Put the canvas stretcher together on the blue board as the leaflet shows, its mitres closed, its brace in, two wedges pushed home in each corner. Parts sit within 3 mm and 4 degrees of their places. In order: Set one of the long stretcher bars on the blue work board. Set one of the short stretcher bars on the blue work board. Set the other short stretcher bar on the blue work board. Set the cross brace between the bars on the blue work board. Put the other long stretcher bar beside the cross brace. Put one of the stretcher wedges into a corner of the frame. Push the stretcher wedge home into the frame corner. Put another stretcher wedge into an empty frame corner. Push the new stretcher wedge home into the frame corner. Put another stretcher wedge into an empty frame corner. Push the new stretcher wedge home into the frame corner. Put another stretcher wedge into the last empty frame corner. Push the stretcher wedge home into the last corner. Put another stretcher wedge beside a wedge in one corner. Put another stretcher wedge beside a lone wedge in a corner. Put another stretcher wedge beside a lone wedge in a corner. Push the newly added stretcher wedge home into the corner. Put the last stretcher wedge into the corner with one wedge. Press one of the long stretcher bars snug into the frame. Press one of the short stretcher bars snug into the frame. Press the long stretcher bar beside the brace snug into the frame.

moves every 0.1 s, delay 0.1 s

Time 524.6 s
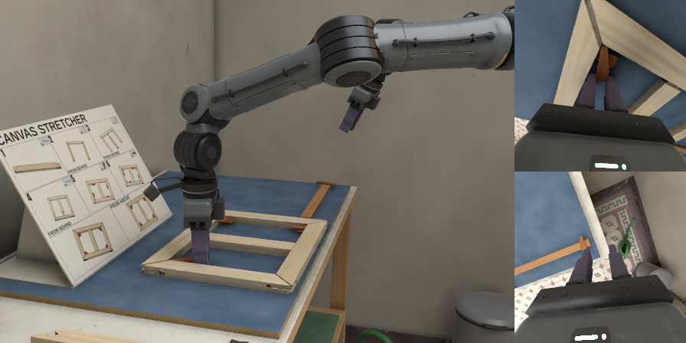C514 R564575667463591519546500589032e656507683 L473613510502600500502500600019e535513484

L499500500
L498501500
hold
L499500500
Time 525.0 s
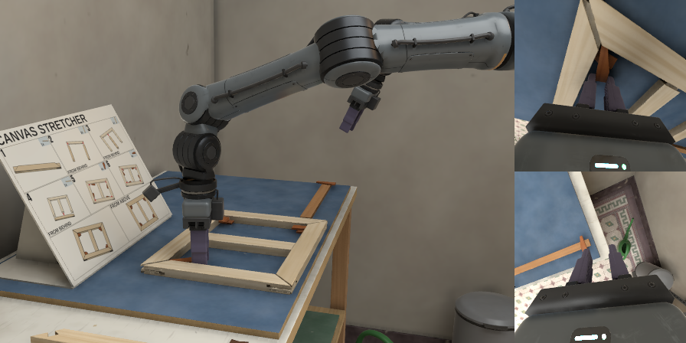C514 R564575667463591519546500589032e656507683 L473613510501600500502500600019e535513485

L498500500
L498500501
L498501501
hold
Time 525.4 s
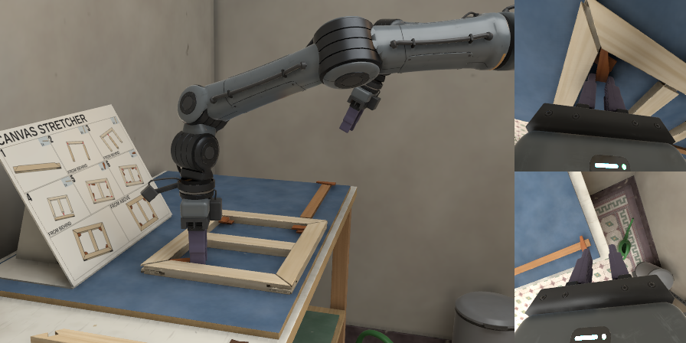C514 R564575667463591519546500589032e656507683 L472613510501600500502500600019e535513486

L500500500
hold
hold
L498500501
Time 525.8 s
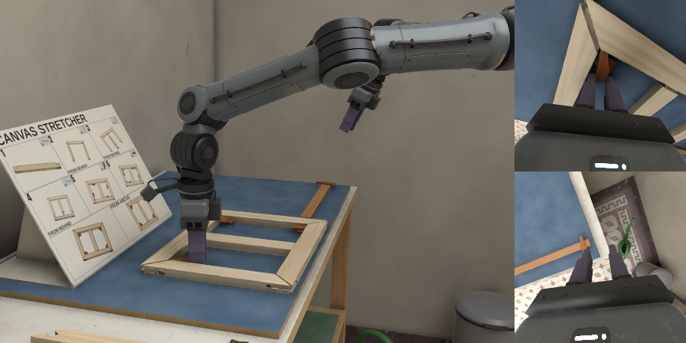C514 R564575667463591519546500589032e656507683 L472613510501600500502500600019e535513487

L497499501
hold
L499500500500500500510
L499500500500500500505
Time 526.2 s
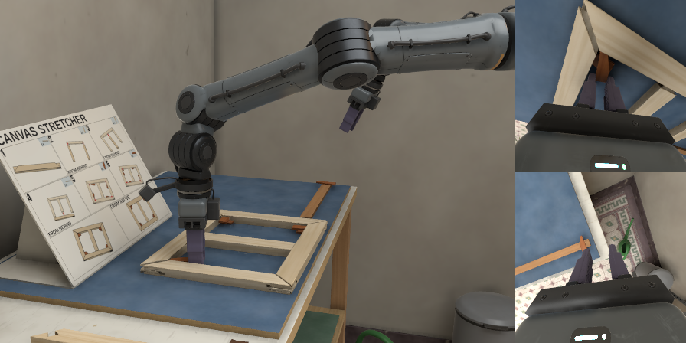C514 R564575667463591519546500589032e656507683 L471613510502600500502500600019e534514488

hold
hold
L501499500
L506494501
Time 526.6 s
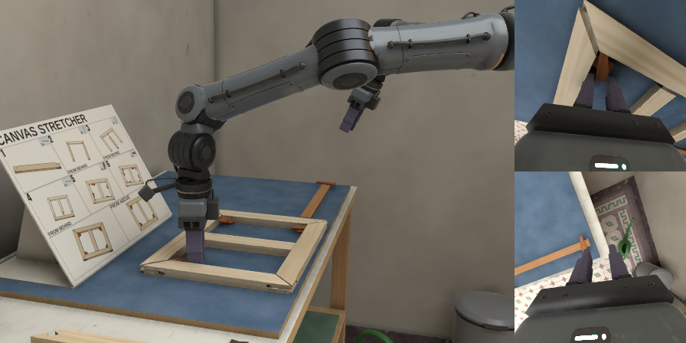C514 R564575667463591519546500589032e656507683 L471613511502600500502500600024e534514488

L510488502500499500500
L504484505500493500500
L496483509500484501540
R500499501 L490489512501473502540
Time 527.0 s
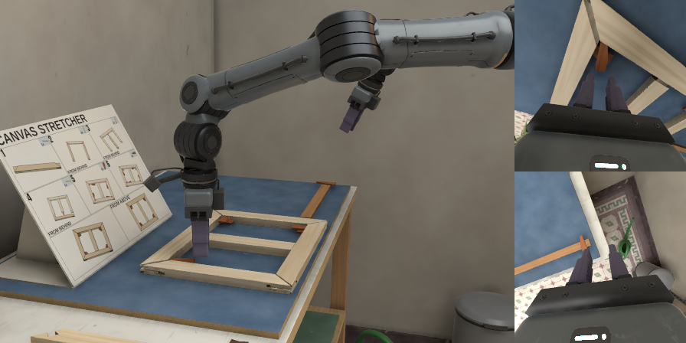C514 R564575667463591519546500589032e657507683 L472607513501600500490500600024e535510485

L486496511501465503540
L485500510501461503540
L484500511502460503540
L484499511503460503540
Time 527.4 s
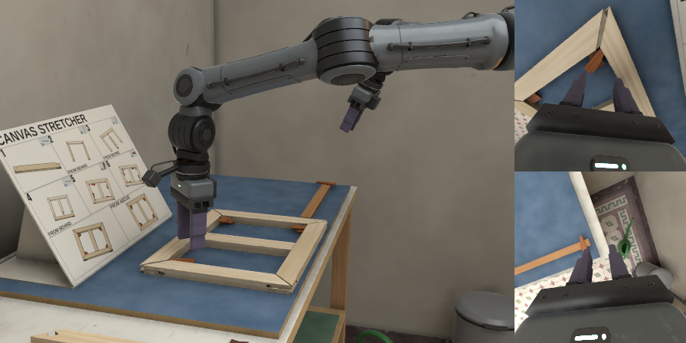C514 R565575667463591519546500589032e657507683 L466606518496600502438496578064e534514491

L484500510503461503530
L486504509503464502500
L488509508503470502500
L493514505502482501500e501510516
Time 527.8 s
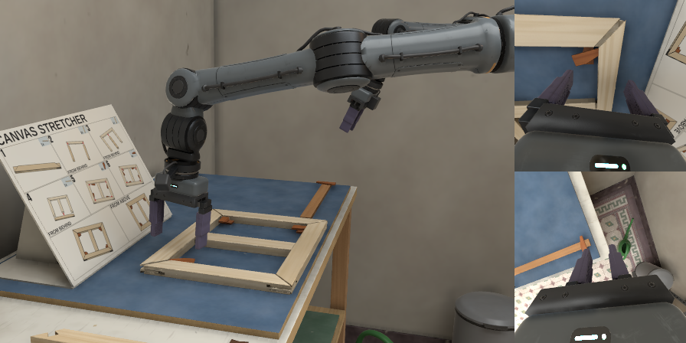C514 R564575667463591519546500589032e657507683 L460607522491600503407491534094e534519501

L497517500e502509510
L497512493e502508507
L496506489e502505504
L496501489e501503502
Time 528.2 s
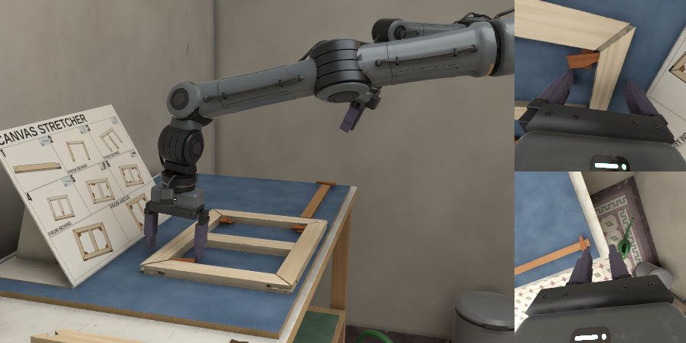C514 R564575667463591519546500589032e657507683 L458613520491600503405490529094e535522504

L498500492e501502500
L503502496e501499488
L507501498e499497477
L509499498e499497473
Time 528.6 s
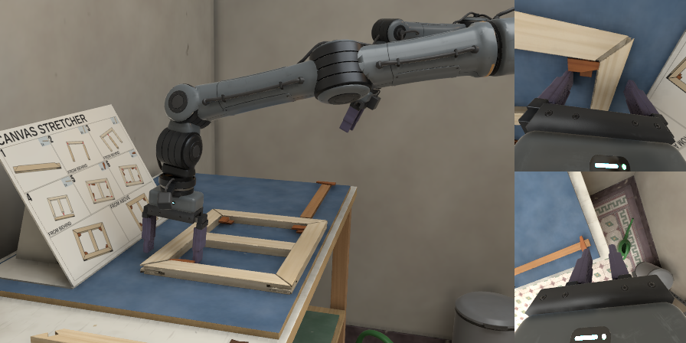C514 R564575667463591519546500589032e657507683 L459613517491600503405490530094e535522503

L508499497e501498475
L504499495e502499484
L499500492e502500494
L497500490e501500500
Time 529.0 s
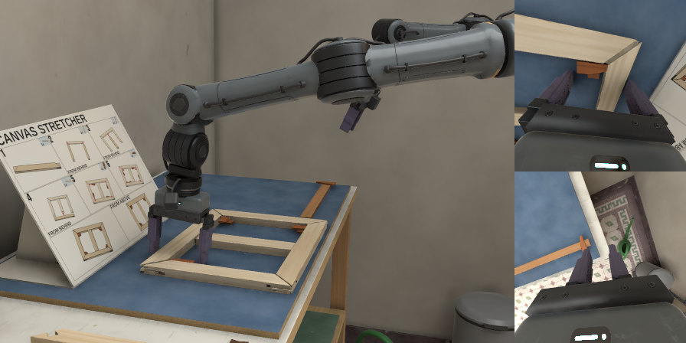C514 R565575667463591519546500589032e657507683 L461612516491600503405490530094e535521493

L497500491
L498500494
hold
hold
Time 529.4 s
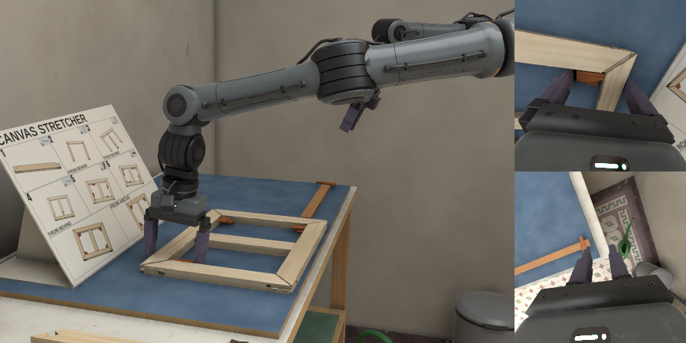C514 R565575667463591519546500589032e657507683 L460613512491600503405490530094e535521493

hold
L498500500500500501495
L497500499
L498500498500499501500
L499500498
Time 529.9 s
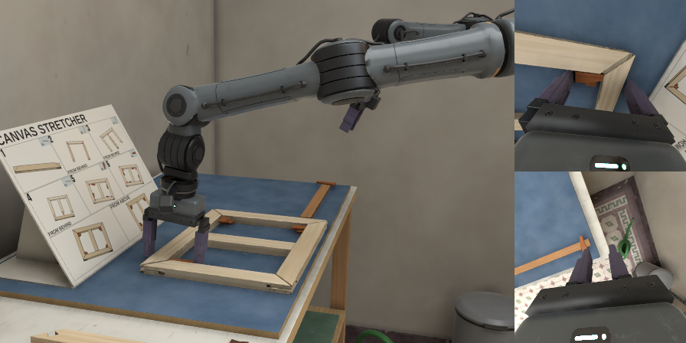C514 R564575667463591519546500589032e657507683 L460613512490599503405489529089e535521493

L499500498500500500495
hold
L500500500500500500495
hold
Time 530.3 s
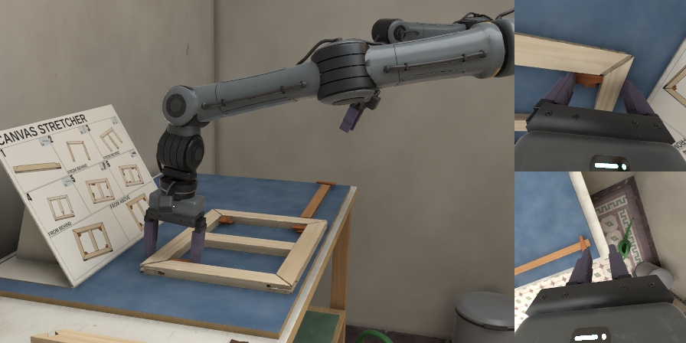C514 R564575667463591519546500589032e657507683 L459613512490599503405489529079e535521493

L500500499500500500495
L500500500
L500500501500500500497
hold
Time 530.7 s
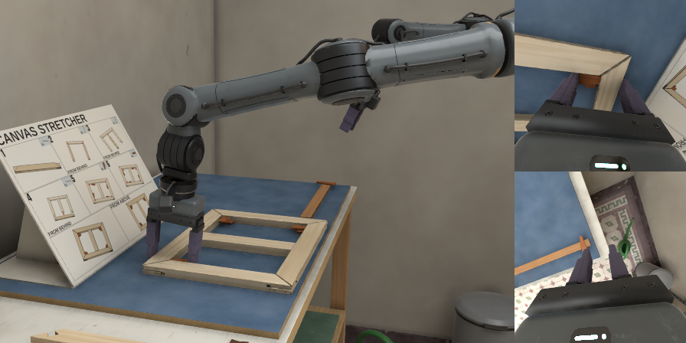C514 R564575667463591519546500589032e657507683 L459613511490599503405489529071e535521493

hold
hold
hold
L500500500500500500508
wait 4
